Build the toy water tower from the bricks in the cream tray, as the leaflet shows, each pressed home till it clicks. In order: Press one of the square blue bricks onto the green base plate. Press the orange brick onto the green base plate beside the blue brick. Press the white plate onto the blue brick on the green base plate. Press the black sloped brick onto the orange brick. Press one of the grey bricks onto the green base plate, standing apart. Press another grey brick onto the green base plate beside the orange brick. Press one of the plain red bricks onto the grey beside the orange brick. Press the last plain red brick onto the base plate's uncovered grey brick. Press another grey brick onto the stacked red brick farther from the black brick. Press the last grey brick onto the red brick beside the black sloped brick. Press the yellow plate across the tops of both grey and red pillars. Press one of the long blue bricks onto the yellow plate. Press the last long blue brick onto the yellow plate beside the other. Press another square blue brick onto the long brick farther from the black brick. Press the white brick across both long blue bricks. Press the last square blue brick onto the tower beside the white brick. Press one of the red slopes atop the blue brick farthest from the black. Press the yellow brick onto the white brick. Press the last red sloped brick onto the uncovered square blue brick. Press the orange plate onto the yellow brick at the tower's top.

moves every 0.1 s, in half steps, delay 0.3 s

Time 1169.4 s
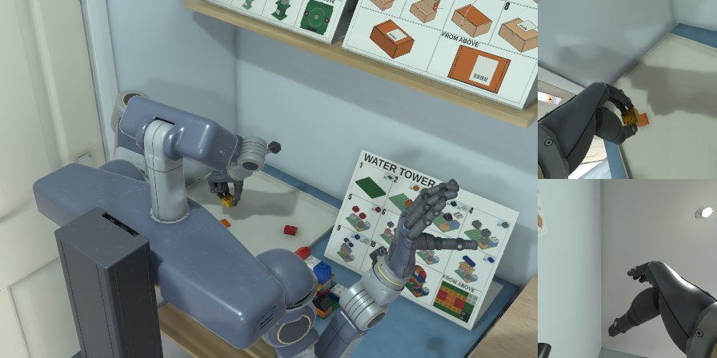C535 R581672476591458493460410516096t515488623i521606624m504606625r487607622l472604602e525790479 L477777627500600501564501423025t514473624i524433625m506432625r490459557l478459552e421702608

L563464422500552500500e535496500
L563468422500550500500e541498499
L563470420498552500500e542492495
L565472421498552500500e547490492
L563476420500550500500e551492491
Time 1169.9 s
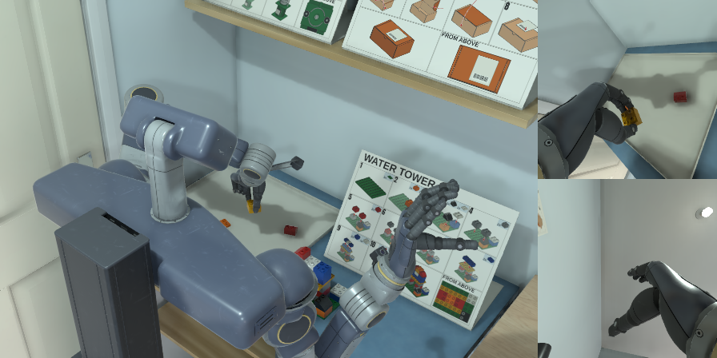C535 R581672476591458493460410516096t515488623i521606624m504606625r487607622l472604602e525790479 L494765606500600501520501402025t514473624i524433625m506432625r490458556l478458551e428698607

L564480418500552498500e552494489
L566486419500552498500e552498487
L566492419498550500500e555502486
L563498420498548500500e555508484
L555510430500540498500e553514485
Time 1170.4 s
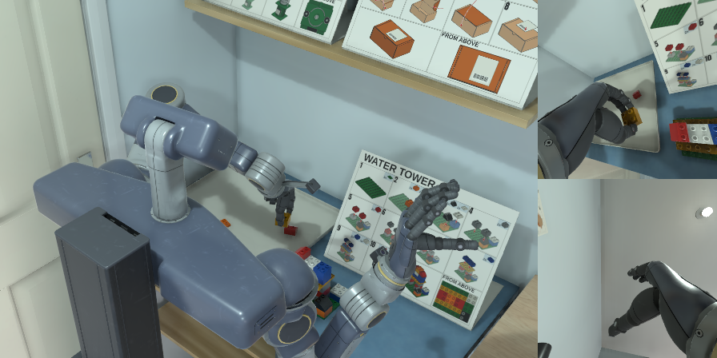C535 R581672476591459493460410516096t515488623i521606624m504606625r487607622l472604602e525790479 L513759583500600501470501405025t514473624i524433625m506432625r490458556l478458551e442695605

L544524442500530498500e549518484
L527534463498516500500
L512538484498506500500
L501532496t506463484i497521493r500499500
L496524499
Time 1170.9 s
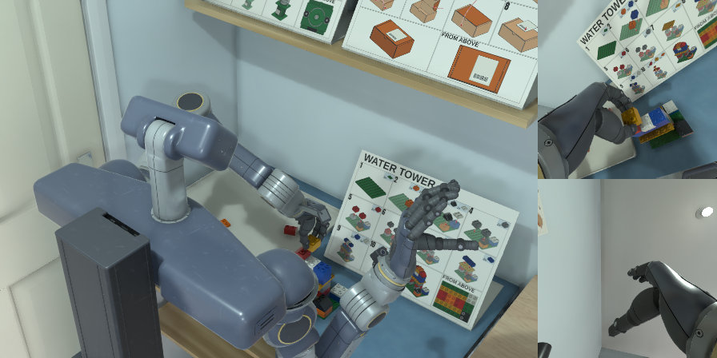C535 R581672476591459493460410516096t515488623i521606624m504606625r487607622l472604602e525790479 L528762565500600500437500422025t514473624i524433625m506432625r490458556l478458551e457697601

L496516499
L498508500
L498502500
L498500500
hold
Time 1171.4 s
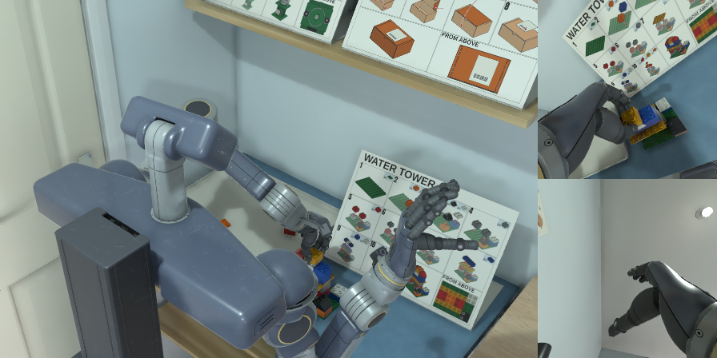C535 R581672476591459493460410516096t515488623i521606624m504606625r487607622l472604602e525790479 L529769564500600500436500423025t515473624i524433625m506432625r490457556l478458551e461702600

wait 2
L495500503
L493500505
L493500503
L496502501
L496506499
L498508500
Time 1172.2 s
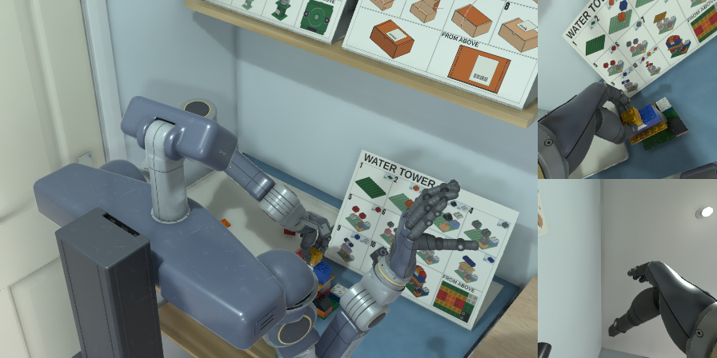C535 R581672476591459493460410516096t515488623i521606624m504606625r487607622l472604602e525790479 L529770564500600500436500423025t515473624i524433625m506432625r490457556l478458551e460703601

L498506500
L496502501e498494500
L496500499
L497500497
L499502496
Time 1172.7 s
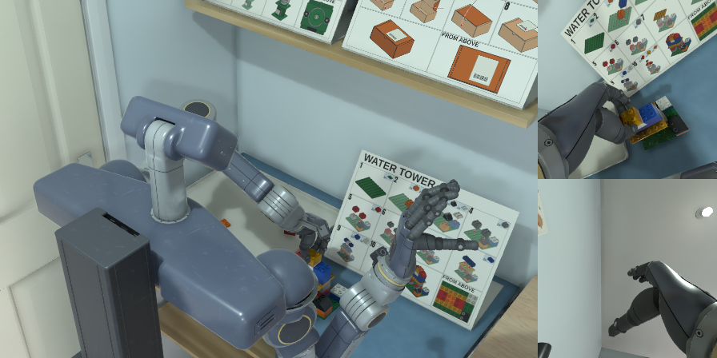C535 R581672476591459493460410516096t515488623i521606624m504606625r487607622l472604602e525790479 L528771565500600500436500423025t515473624i524433625m506433625r490457556l478458551e460704601

L503502497
L502500500
L500502502
L498512502
L496520499
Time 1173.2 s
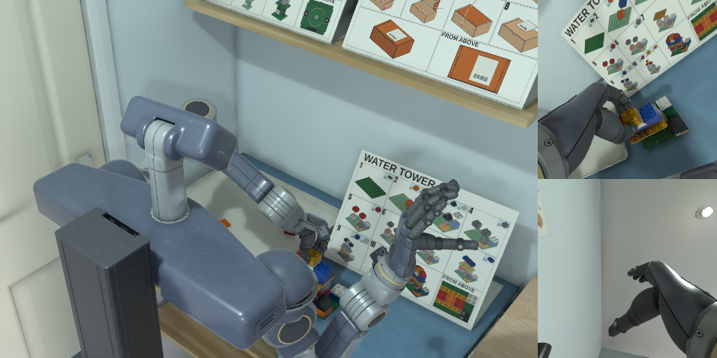C535 R581672476591459493460410516096t515488623i521606624m504606625r487607622l472604602e525790479 L529771564500600500436500423025t515473624i524433625m506433625r490457556l478458551e460703601

L496520499
Lt506463484m500516494
Lt504463484i497519493m499517493
hold
hold
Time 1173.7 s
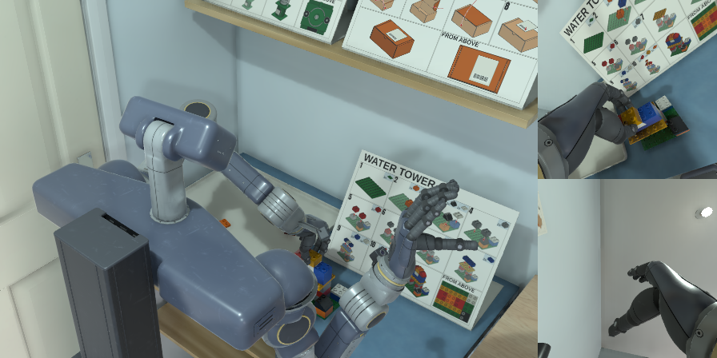C535 R581671476591458493460410516096t515488623i521606624m504606625r487607622l472604602e525790479 L529772564501600500436501423025t515473624i524433625m506433624r490457556l478458551e460704601

hold
L496518501
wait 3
L496508499
L496500499t504471490i498515496m500513496
L496500499t501490498i499505499m500505499
Lt500501500i500499500m500499500
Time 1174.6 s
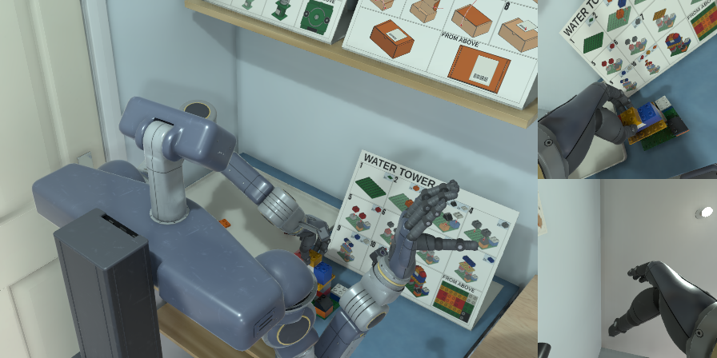C535 R581672476591458493460410516096t515488623i521606624m504606625r487607622l472604602e525790479 L529772564501600500436500423025t514473624i524433625m505433624r490457556l478458551e460704601

L496500499t500502500i500498500m500498500
Lt500503500i500497500m500497500
L496500499t500504500i500497500m500497500
Lt500505500i500496500m500495500r500501502l500502504
Lt500503500i500498500m500497500r500502506l500501503
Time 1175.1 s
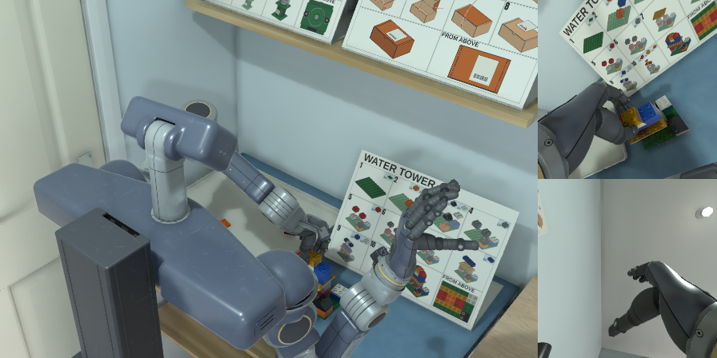C535 R581672476591459493460410516096t515488623i521606624m504606625r487607622l472604602e525790479 L529772564500600500436500423030t514476624i524431625m506430625r490457556l478458551e460704601

Lt501501500m501500500r500501504l501502506
Ll500500503
Lr500500502l500500503
Lt500499500l500500502
Lr500500502
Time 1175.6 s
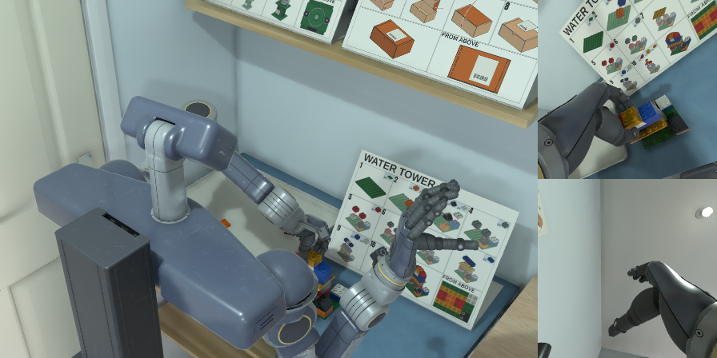C535 R581672476591459493460410516096t515488623i521606624m504606625r487607622l472604602e525790479 L528772564500600500436500423038t515480624i524427625m506427625r490459561l478460556e460704601

L498498500r500500502
L498490500r500500502l501500501
L498480500
L496470499r500501501e492480500
L493464503500496500500t500502500i500498500m500498500r500501501e492478498
L484468517500488500500r500501501e483480502
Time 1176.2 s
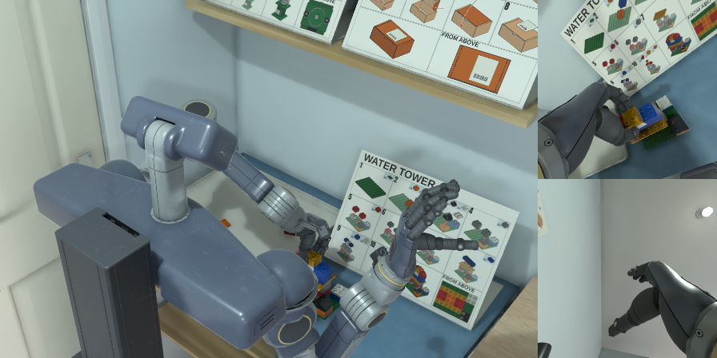C535 R581672476591459493460410516096t515488623i521606624m504606625r487607622l472604602e525790479 L528771565500600500436500423037t515479624i524427625m507427625r490459564l479460559e460703601

L470478534500478500500e473486508
L462490551500464500500e471494512
L459498562500454500500e473496510
L462506567500448500500e480502508
L468510569500446500500e484506507
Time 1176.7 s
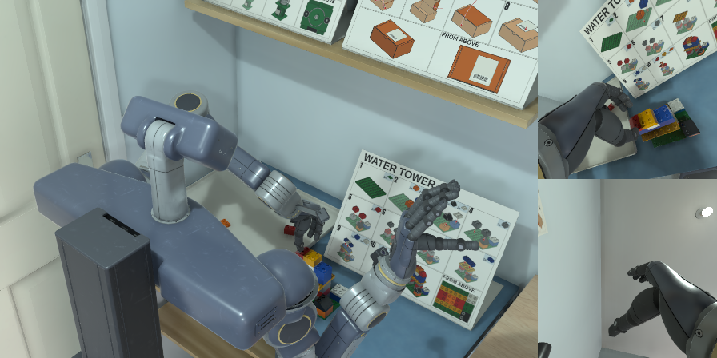C535 R581672476591459493460410516096t515488623i521606624m504606625r487607622l472604602e525790479 L524763570500600500447500415040t515481624i524425625m507426625r490460566l479460559e456698602

L471514571502446500500e490512506
L477518573502446500500e495512505
L484522572500446500500
L490524572500446500500
L494528570500446500500
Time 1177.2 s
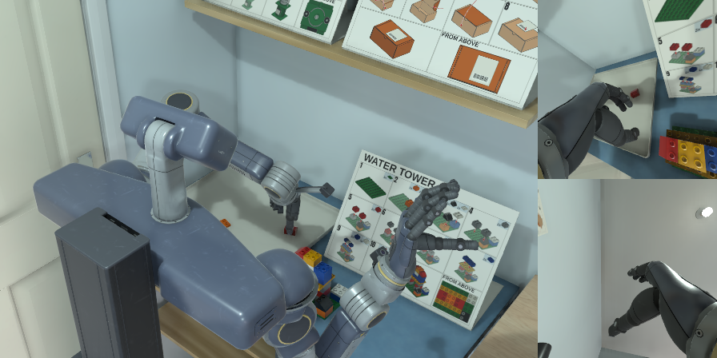C535 R581672476591459493460410516096t515488623i521606624m504606625r487607622l472604602e525790479 L515766589501600500495500400040t515481624i524425625m507425625r490460566l479460559e450699604

L501530570502446500500e523528497
L505534569502444500500e532530493
L508540563500446500500e539538490
L510544556500446500500e546544486
L512544548502446500500e552544479
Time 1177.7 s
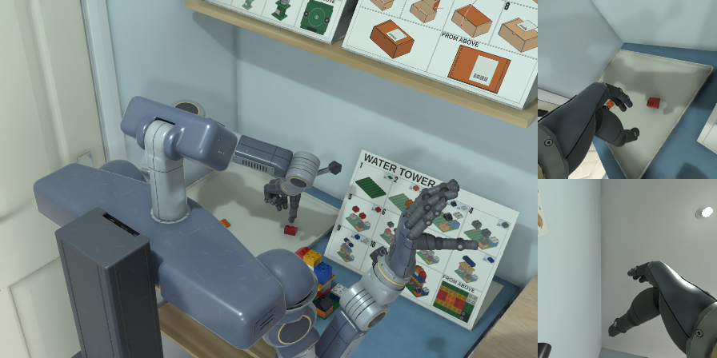C535 R581672476591459493460410516096t515488623i521606624m504606625r487607622l472604602e525790480 L514774610500600500546500411040t515481624i524425625m507425625r490460566l479460559e452706605

L510542535502446500500e551542475
L508536520502448498500e545540473
L504528511502452498500e543532473
L499520504500458500500
L498512500500472500500
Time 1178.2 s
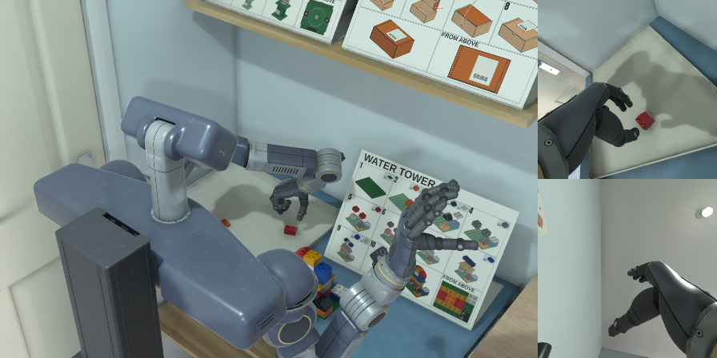C535 R581672476591459493460410516096t515488623i521606624m504606625r487607622l472604602e525790480 L517786623500600500584500446040t515481624i524425625m507425625r490460566l479460559e464717600

L498506500500484500500
L498502500500492498500
hold
hold
hold
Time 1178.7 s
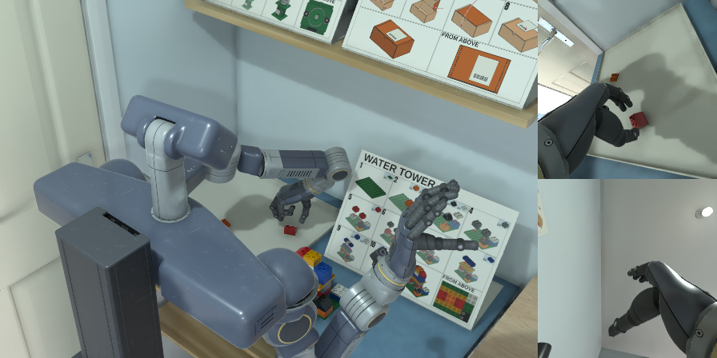C535 R581672476591459493460410516096t515488623i521606624m504606625r487607622l472604602e524790479 L518790624500600500596500473040t515481624i524425625m507425625r490460566l479460559e472723595

L498506500500502500500
L498514502
L496522499
L496528499
L498526500
L498520498t500495500i500504500m500504500
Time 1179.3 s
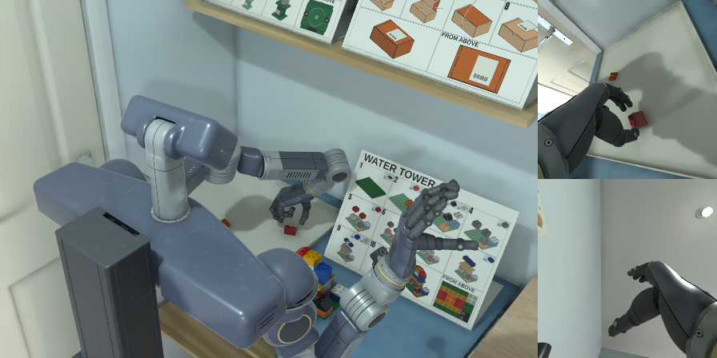C535 R581672476591459493460410516096t515488623i521606624m504606625r487607622l472604602e524790479 L518792624500600500596500473040t515481624i524425625m507425625r490460566l479460559e472724595

L498512498t500494500i500505500
L498508498i500505500m500505500
Lt500495500i500505500m500505500
Lt500496500i500505500m500505500
Lt500499500i500501500m499500500
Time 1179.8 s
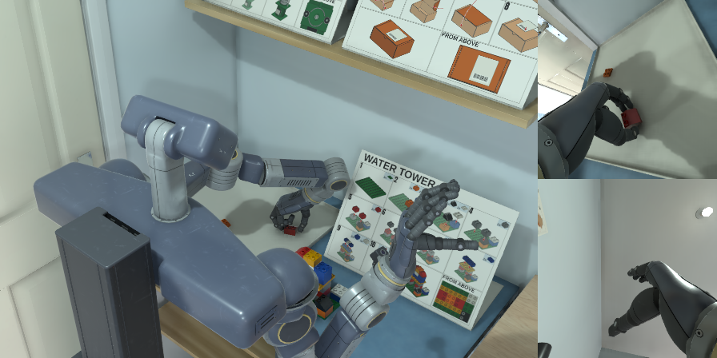C535 R581672476591459493460410516096t515488623i521606624m504606625r487607622l472604602e524790479 L518798624500600500596500472034t515477624i524428625m507428625r490460566l479460559e473728593

Lt501486496i499506498m499505498r500500499l500500499
Lt503471490i498513496m499512495r500500497l500500497
Lt504463485i497518494m499517493
Lt504465485i497519494r500500497
Lt504465485i498520493m500519492r500500497l501499498
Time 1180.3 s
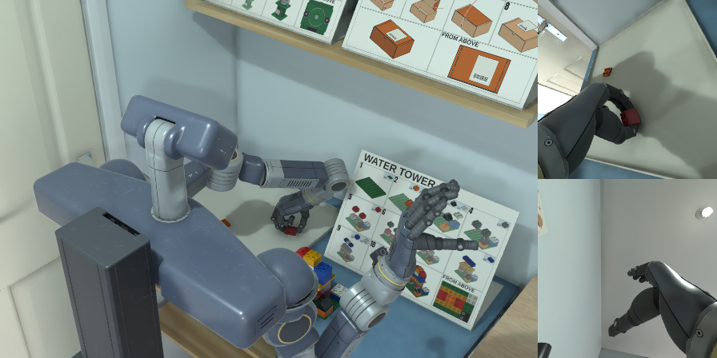C535 R581672476591459493460410516096t515488623i521606624m504606625r487607622l472604602e524790479 L518799624500600500596500472027t515474624i524432625m506432625r490460565l479460558e473728593

L496496499500502500500l501499498
L498488500500508500500r500500497l500499498
L498476500500516500500
L497460495500530500500r500499497l500500498
L498444489500542500500e467454527
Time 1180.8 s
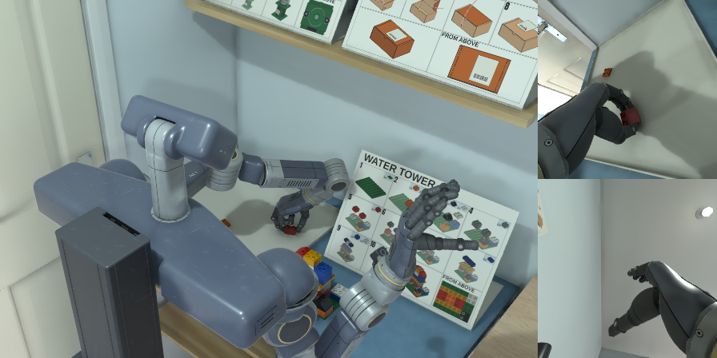C535 R581672476591459493460410516096t515488623i521606624m504606625r487607622l472604602e524790479 L518799624500600500596500471025t515472624i524432625m507432625r490460560l479459555e473728594

L502432480500550500500i497519494l500499498e467444527
L507426471500554500500r499499499e467442519
L509426459500556500500e470444514
L512430449500556500500e475450509
L514436440500554500500r500498499l500500499e483452502
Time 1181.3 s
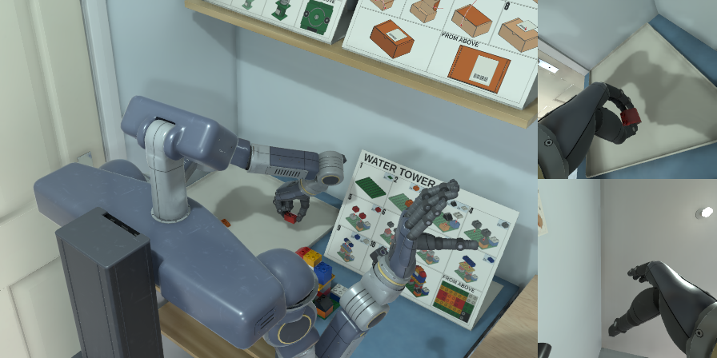C535 R581672476591458493460410516096t515488623i521606624m504606625r487607622l472604602e525790479 L518784621500600500579500439025t515472624i524432625m507432625r491459557l478459552e465718600

L517446434500554500500e490458498
L518456428498556500500e493466496
L519462424498556500500
L518468420500554500500
L521474419500554500500
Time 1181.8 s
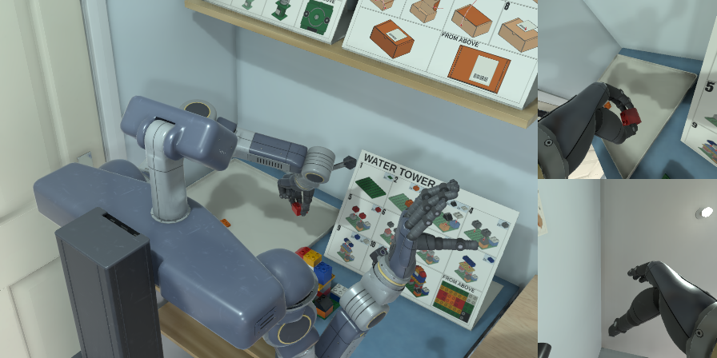C535 R581672476591458493460410516096t515488623i521606624m504606625r487607622l472604602e525790479 L523767605500600501536501407025t515472624i524432625m507432625r490457556l478458551e459704602

L521482417500556500500e508484492
L521488415500556500500e510488492
L521494415498554500500e514494491
L521500417498554500500e514498491
L518508422500552500500e516502491
